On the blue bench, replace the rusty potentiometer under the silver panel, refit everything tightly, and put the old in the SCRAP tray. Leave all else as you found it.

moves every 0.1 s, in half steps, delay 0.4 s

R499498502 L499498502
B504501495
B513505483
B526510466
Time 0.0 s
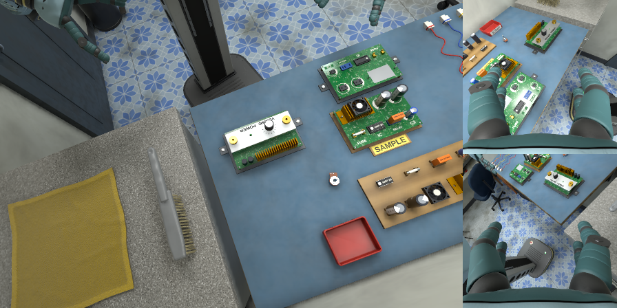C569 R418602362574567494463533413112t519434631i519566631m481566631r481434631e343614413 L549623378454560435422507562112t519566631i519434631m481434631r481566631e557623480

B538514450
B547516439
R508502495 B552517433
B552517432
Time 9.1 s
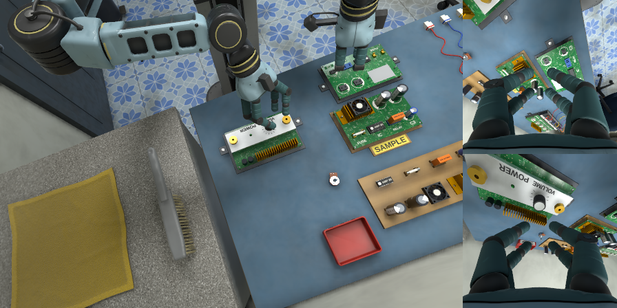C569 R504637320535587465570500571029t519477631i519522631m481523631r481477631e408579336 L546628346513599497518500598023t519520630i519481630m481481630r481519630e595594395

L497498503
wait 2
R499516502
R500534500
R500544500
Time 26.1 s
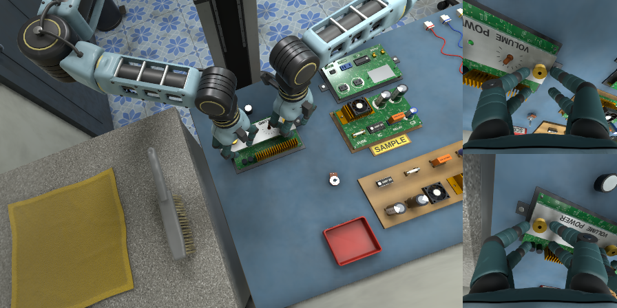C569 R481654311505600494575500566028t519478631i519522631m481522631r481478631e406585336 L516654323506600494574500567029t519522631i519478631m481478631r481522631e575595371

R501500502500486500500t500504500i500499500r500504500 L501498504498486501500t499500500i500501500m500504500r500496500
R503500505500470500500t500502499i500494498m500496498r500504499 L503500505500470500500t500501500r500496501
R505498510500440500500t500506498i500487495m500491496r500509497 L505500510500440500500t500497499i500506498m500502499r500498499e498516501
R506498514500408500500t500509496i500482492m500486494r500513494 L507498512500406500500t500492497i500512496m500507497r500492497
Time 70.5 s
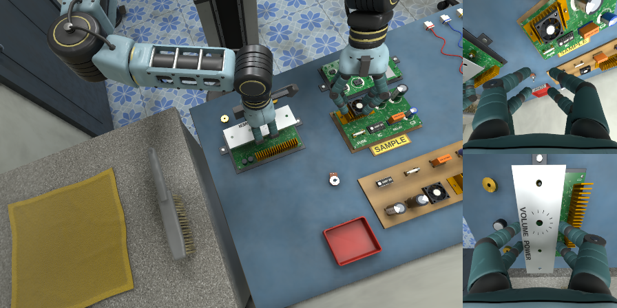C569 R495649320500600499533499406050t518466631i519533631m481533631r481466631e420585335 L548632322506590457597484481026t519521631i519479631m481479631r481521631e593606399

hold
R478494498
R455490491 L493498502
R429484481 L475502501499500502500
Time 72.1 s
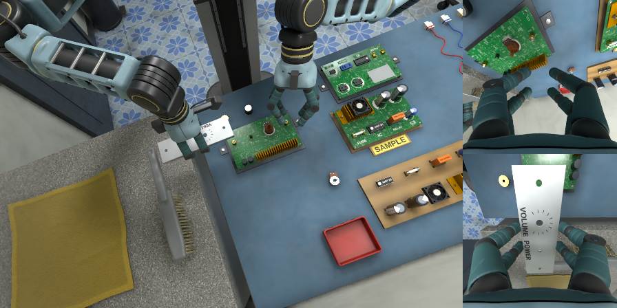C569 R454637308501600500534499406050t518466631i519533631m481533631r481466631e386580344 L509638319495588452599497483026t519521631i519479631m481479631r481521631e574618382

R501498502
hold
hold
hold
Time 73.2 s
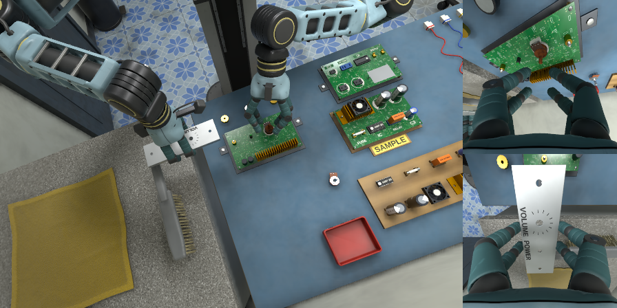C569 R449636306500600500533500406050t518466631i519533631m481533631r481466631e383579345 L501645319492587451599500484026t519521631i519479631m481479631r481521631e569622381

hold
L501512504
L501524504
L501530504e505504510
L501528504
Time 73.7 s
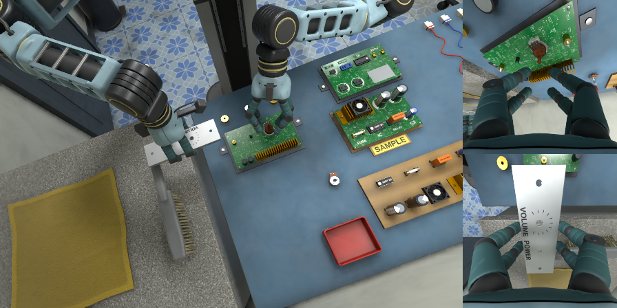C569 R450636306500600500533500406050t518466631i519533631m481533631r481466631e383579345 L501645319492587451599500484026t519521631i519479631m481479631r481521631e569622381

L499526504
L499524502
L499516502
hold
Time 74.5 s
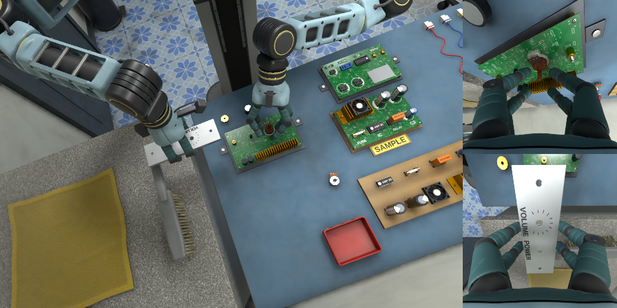C569 R450636306500600500533500406050t518466631i519533631m481533631r481466631e383579345 L501653319492587451599500484026t519521631i519479631m481479631r481521631e570623384

hold
Lt500496500i500505500m500505500r500496500
Lt500496500i500505500m500505500r500496500
Lt500496500i500505500m500505500r500496500
Lt500496500i500505500m500505500r500496500
Lt500496500i500505500m500505500r500496500
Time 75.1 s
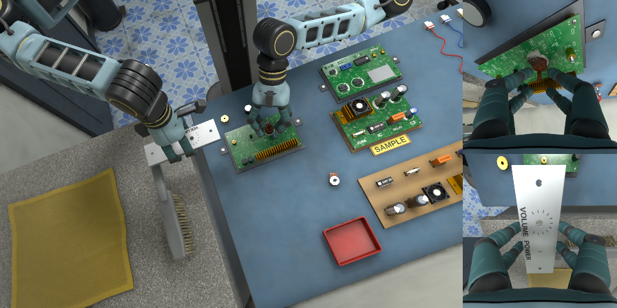C569 R450636306500600500533500406050t518466631i519533631m481533631r481466631e383579345 L501653319492587451599500484018t519518631i519483631m481483631r481517631e570623384

Lt500496500i500505500m500505500r500496500
Lt500496500i500501500m500505500r500496500
Lt500496500m500505500r500496500
Lt500496500m500505500r500496500
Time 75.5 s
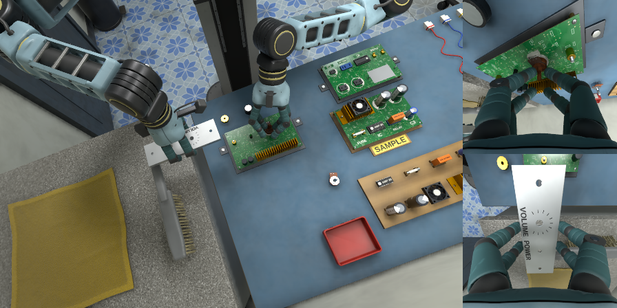C569 R450636306500600500533500406050t518466631i519533631m481533631r481466631e383579345 L501653319492587451599500484008t519513631i519488631m481489631r481513631e570623384

Lt500501500m500503500r500496500
Lt500499500i500504499r500499500
Lt500492497i500514494m500511494r500489495
Lt500485493i500524488m500521487r500480488
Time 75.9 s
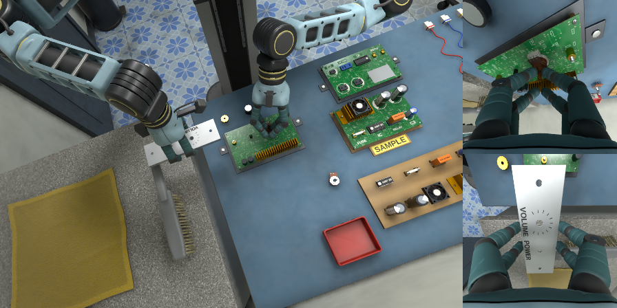C569 R450636307500600500533500406050t518466631i519533631m481533631r481466631e383579345 L501653319492587451599500484005t519510631i519489632m481493631r481509631e570623384

Li500523488m500520488
Lt500485492i500524487m500520488r500480489
Li500525486m500521487r500480488
L499498502t500483491i500526485m500522486r500479487
Li500527485m500523486r500478487
L501496502t500482490i500528483m500524484r500477485
Lt500481490i500529483m500525484r500476485
L499494502
hold
L499492502
hold
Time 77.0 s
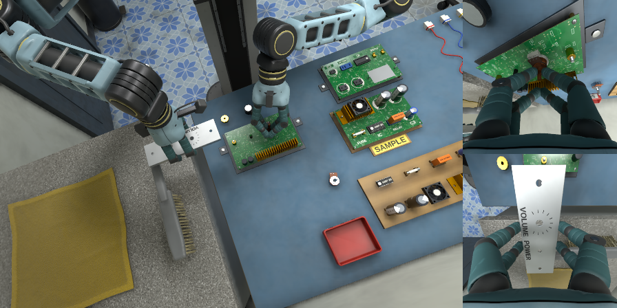C569 R450636306500600500533500406050t518466631i519533631m481533631r481466631e383579345 L501653319492587451599500484004t519509631i519489632m481496630r481506630e570623384

L501490502
hold
L501496502
hold
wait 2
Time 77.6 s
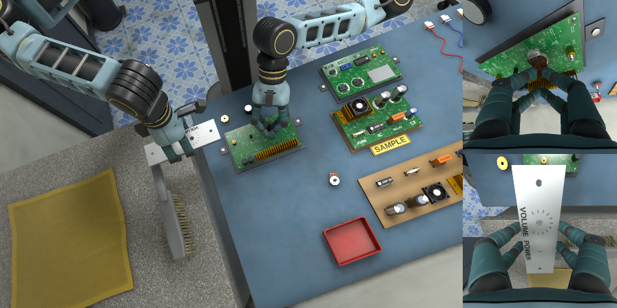C569 R450636307500600500533500406050t518466631i519533631m481533631r481466631e383579345 L501652319492587451599500484004t519509631i519489632m481496630r481506630e570623383

L501496502t500482491i500528484m500523485r500477486
L499494502t500484492i500525486m500521487r500480488
L499490502t500485493i500523488m500519489r500482490
L499484502t500486494i500522489m500518490r500483491
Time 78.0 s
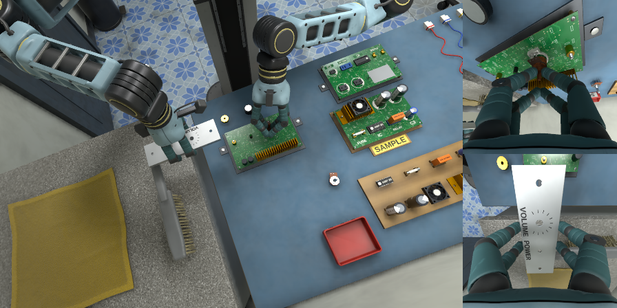C569 R450636306500600500533500406050t518466631i519533631m481533631r481466631e383579345 L501652319492587451599500484004t519509631i519489632m481496630r481506630e570623383

L501478502t500487494i500521490m500517491r500484492
L501474502t500488494i500520490m500516491r500485492
L501472502
L501470502i500519490m500515491
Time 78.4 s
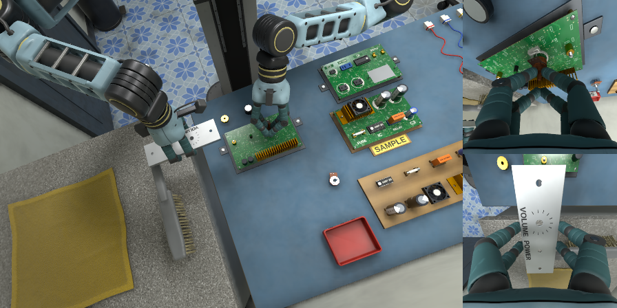C569 R450636306500600500533500406050t518466631i519533631m481533631r481466631e383579345 L501651319492587451599500484004t519509631i519489632m481496630r481506630e570623383

L499472502i500519491m500515492r500486493
L499478502t500489495
L499486502
hold
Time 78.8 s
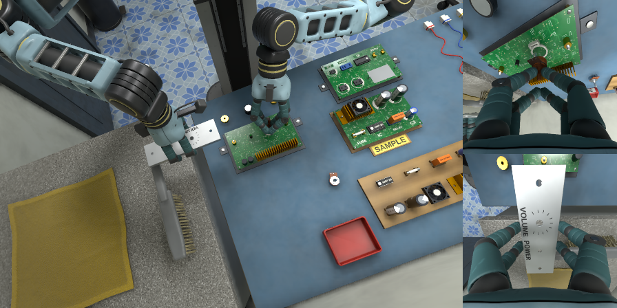C569 R450636306500600500533500406050t518466631i519533631m481533631r481466631e383579345 L501646319492587451599500484004t519509631i519489632m481496630r481507630e569621381

hold
hold
L508494486498500501500
L517490465
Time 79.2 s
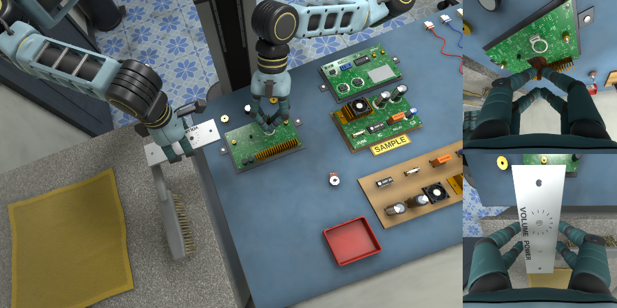C569 R450636306500600500533500406050t518466631i519533631m481533631r481466631e383579345 L501643319492587451599500484004t519509631i519489632m481496630r481507630e569620380

L530492436495502503500
L538496415493502504500i500518491m500514492
L545500399491504503500
L547502393489504503500
L545506397489504503500
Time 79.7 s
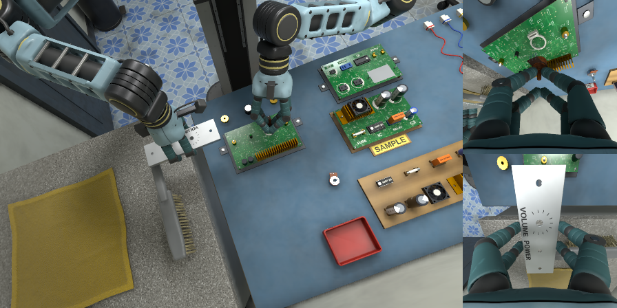C569 R450636307500600500533500406050t518466631i519533631m481533631r481466631e383579345 L503642315491586450599500484004t519509631i519489632m481496630r481507630e569619380

L541516406489502503500
L528536433
L518556461
L508562486
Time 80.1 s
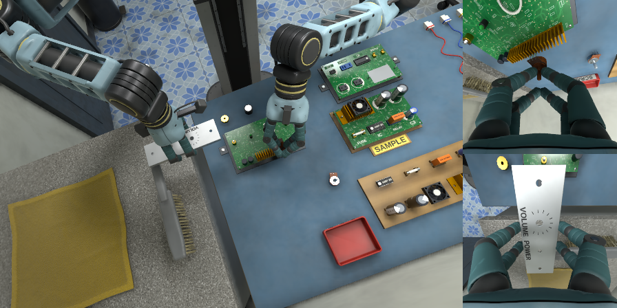C569 R450636306500600500533500406050t518466631i519533631m481533631r481466631e383579345 L510642297489584447598501481004t519509631i519489632m481496630r481507630e569617377

L503556497
L501544502
L499530502
L501518502
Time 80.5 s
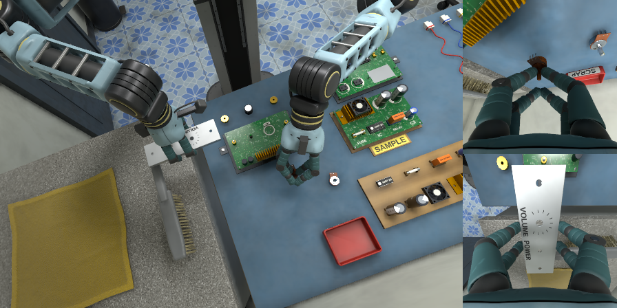C569 R450636306500600500533500406050t518466631i519533631m481533631r481466631e383579345 L515649286487582444598502481004t519509631i519489632m481496630r481507630e567618377

hold
hold
hold
Lt500491496i500516493m500511494r500489495
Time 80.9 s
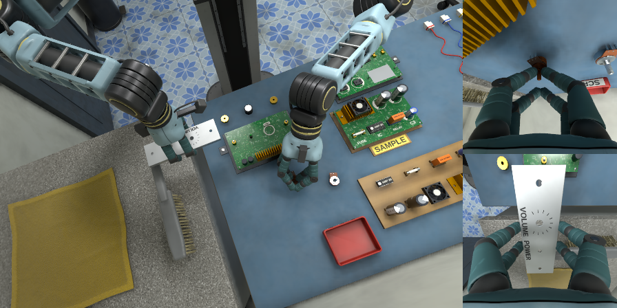C569 R450636306500600500533500406050t518466631i519533631m481533631r481466631e383579345 L515656286487581443598502481004t519509631i519489632m481496630r481507630e567620378

Lt500500498i500505496m500500498r500499498
Lt500510500i500493499m500487501r500511501
Lt500513501i500488500m500482501r500516501
Lt500513501i500486501r500514501
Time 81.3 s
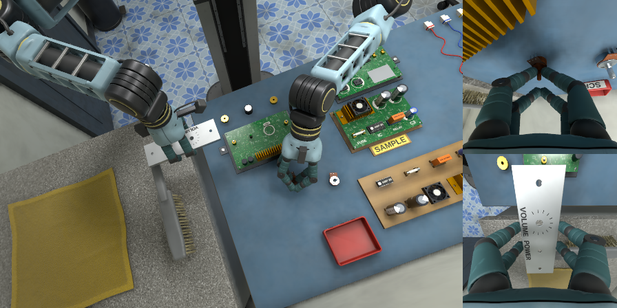C569 R450636307500600500533500406050t518466631i519533631m481533631r481466631e383579345 L515657286487581443598502481004t519509631i519489632m481496630r481507630e567620379

L499492502t500506500i500492500e503492497
L499476502i500497500
L501456502
L512436502501502498500
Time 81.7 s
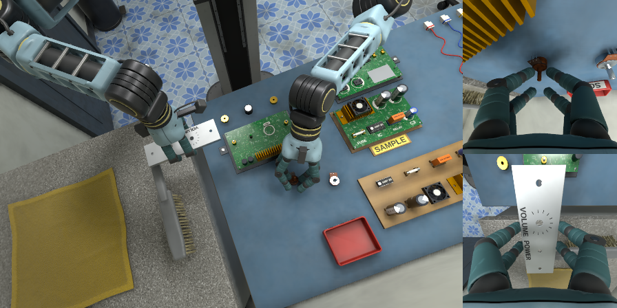C569 R450636306500600500533500406050t518466631i519533631m481533631r481466631e383579345 L515657286487581443598502481024t519521631i519480631m481481631r481519631e567620379

L527424500501508496500
L560442495506520495500
L588466491510532495500
L603488489512538495500
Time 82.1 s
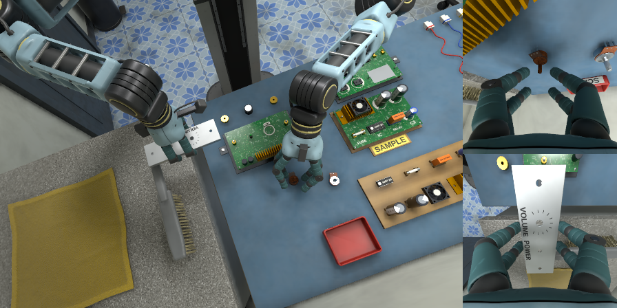C569 R450636306500600500533500406050t518466631i519533631m481533631r481466631e383579345 L515653286487581443598502481029t519523631i519477631m481477631r481523631e567619378

L597500491511538497500
L571514494507528498500
L543524496
L519520499501506498500
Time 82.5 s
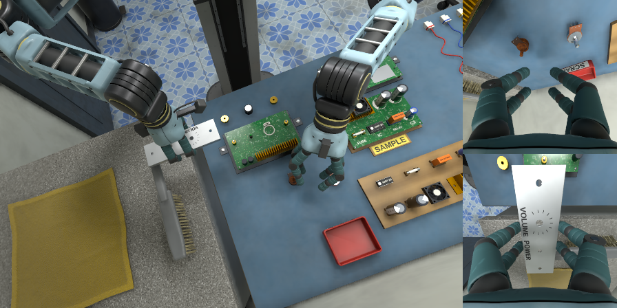C569 R450636306500600500533500406050t518466631i519533631m481533631r481466631e383579345 L528644284482585450594500465029t519523631i519477631m481477631r481523631e574612378

hold
L501502502
hold
hold
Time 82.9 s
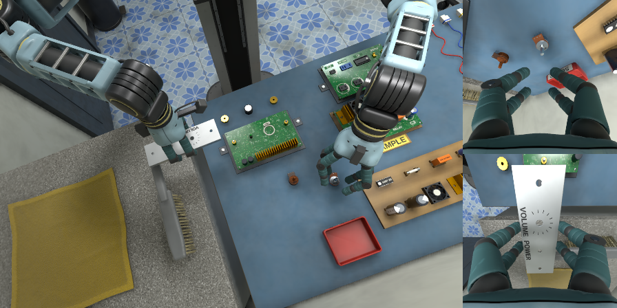C569 R450636306500600500533500406050t518466631i519533631m481533631r481466631e383579345 L537647283476586455589500454029t519523631i519477631m481477631r481523631e577611379

L501514504500504500500t500496500i500505500m500505500r500495500
L500528506502506501500
L500536506502506501500t500496500i500505500m500505500
L500534506t499500500i500501500m500501500r500499500
L501532504t500496499i500506498m500506498r500494498
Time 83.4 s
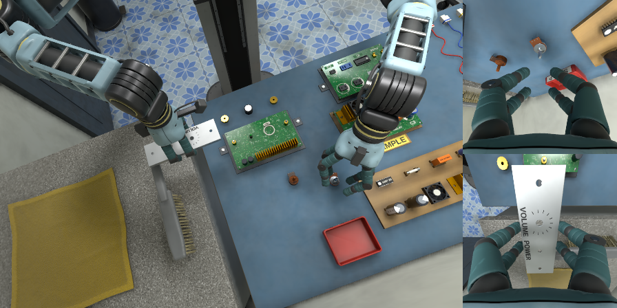C569 R450636306500600500533500406050t518466631i519533631m481533631r481466631e383579345 L538648283476586455588500453028t519522631i519478631m481478631r481522631e577611379

L501528504t500497500i500502500m500502500r500498500
L499518502t500497499i500506498m500506498r500495498
L499508502t500499501i500499501m500500501r500500501
Lt500498500i500504499m500505499r500496499
